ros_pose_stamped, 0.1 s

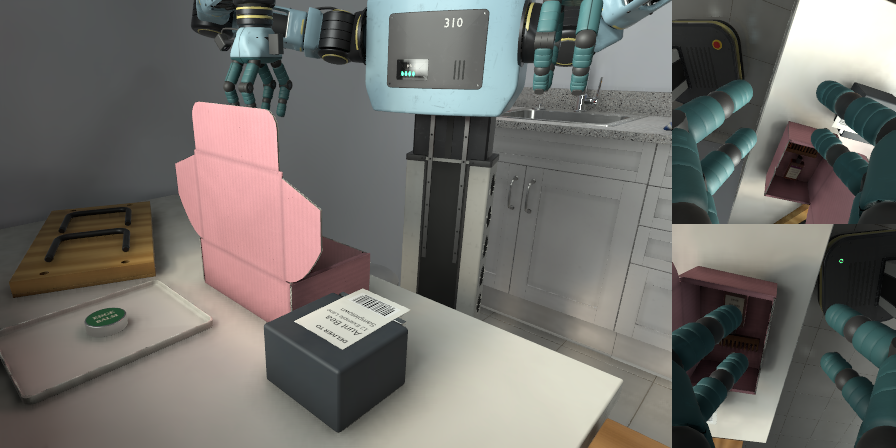R 395 -225 269, -1 0 -100, -100 9 1, 52, tips 19 -34 131, 19 34 131, -19 34 131, -19 -34 131. L 468 250 330, 0 0 -100, 100 -1 0, 39, tips 19 28 131, 19 -28 131, -19 -28 131, -19 28 131. Base. Camera 1066 275 348, -84 -44 -33, -46 89 0
right_pose: {position: {x: 0.3950, y: -0.2247, z: 0.2691}, orientation: {x: 0.676, y: -0.737, z: -0.001, w: 0.003}}
right_gripper: {position: 0.0517}
right_thumb: {thumb_x: 0.0187, thumb_y: -0.0339, thumb_z: 0.1306}
right_index: {index_x: 0.0186, index_y: 0.0340, index_z: 0.1311}
right_middle: {middle_x: -0.0186, middle_y: 0.0343, middle_z: 0.1309}
right_ring: {ring_x: -0.0186, ring_y: -0.0340, ring_z: 0.1310}
left_pose: {position: {x: 0.4683, y: 0.2498, z: 0.3303}, orientation: {x: 0.709, y: 0.705, z: 0.000, w: 0.001}}
left_gripper: {position: 0.0393}
left_thumb: {thumb_x: 0.0186, thumb_y: 0.0279, thumb_z: 0.1314}
left_index: {index_x: 0.0186, index_y: -0.0276, index_z: 0.1314}
left_middle: {middle_x: -0.0186, middle_y: -0.0276, middle_z: 0.1314}
left_ring: {ring_x: -0.0186, ring_y: 0.0276, ring_z: 0.1313}
base: {forward: 0.0000, left: 0.0000, turn_left: 0.000}

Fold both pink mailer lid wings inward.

right_pose: {position: {x: 0.3946, y: -0.2245, z: 0.2693}, orientation: {x: 0.676, y: -0.737, z: -0.001, w: 0.003}}
right_gripper: {position: 0.0522}
right_thumb: {thumb_x: 0.0187, thumb_y: -0.0332, thumb_z: 0.1307}
right_index: {index_x: 0.0186, index_y: 0.0338, index_z: 0.1312}
right_middle: {middle_x: -0.0186, middle_y: 0.0346, middle_z: 0.1309}
right_ring: {ring_x: -0.0186, ring_y: -0.0341, ring_z: 0.1310}
left_pose: {position: {x: 0.4679, y: 0.2499, z: 0.3305}, orientation: {x: 0.709, y: 0.705, z: 0.000, w: 0.002}}
left_gripper: {position: 0.0395}
left_thumb: {thumb_x: 0.0186, thumb_y: 0.0280, thumb_z: 0.1308}
left_index: {index_x: 0.0186, index_y: -0.0279, index_z: 0.1314}
left_middle: {middle_x: -0.0186, middle_y: -0.0279, middle_z: 0.1314}
left_ring: {ring_x: -0.0186, ring_y: 0.0280, ring_z: 0.1314}
base: {forward: 0.0022, left: 0.0224, turn_left: -0.108}
